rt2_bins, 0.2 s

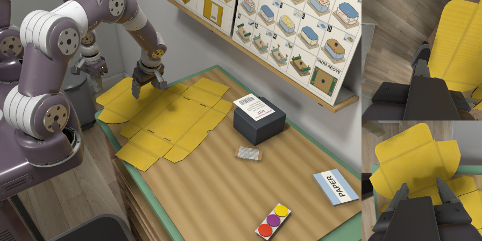R 426 95 65, -7 37 -93, 98 18 -1, 75. L 301 246 35, -2 3 -100, 37 -93 -4, 0. Base. Camera 44 -857 814, 35 66 -67, 85 -52 -6

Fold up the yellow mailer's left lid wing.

0 128 130 112 136 130 160 52 128 128 125 127 128 129 255 128 128 128
